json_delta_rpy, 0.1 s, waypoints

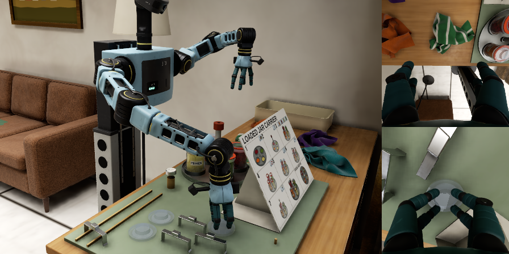R 607 -347 35, 6 6 -100, -59 80 1, 20, tips 19 -18 129, 19 18 130, -19 18 130, -19 -18 130. L 363 325 309, 0 0 -100, 0 -100 0, 112, tips 19 66 131, 19 -66 131, -19 -66 131, -19 66 131. Base. Camera 973 -1160 611, -48 82 -31, 86 52 3

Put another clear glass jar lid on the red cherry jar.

{"right": {"position": {"x": -13.7, "y": 3.5, "z": 80.0}, "rotation": {"roll": 0.1, "pitch": 0.2, "yaw": -0.1}, "grip": 0.04, "thumb": {"thumb_x": -0.4, "thumb_y": 13.2, "thumb_z": -5.3}, "index": {"index_x": 0.0, "index_y": -21.8, "index_z": -9.8}, "middle": {"middle_x": 0.0, "middle_y": -22.1, "middle_z": -10.5}, "ring": {"ring_x": 0.0, "ring_y": 22.5, "ring_z": -10.7}}, "left": {"position": {"x": 0.4, "y": -0.2, "z": 0.0}}, "base": {"forward": 0.0, "left": -0.1, "turn_left": 0.0}}
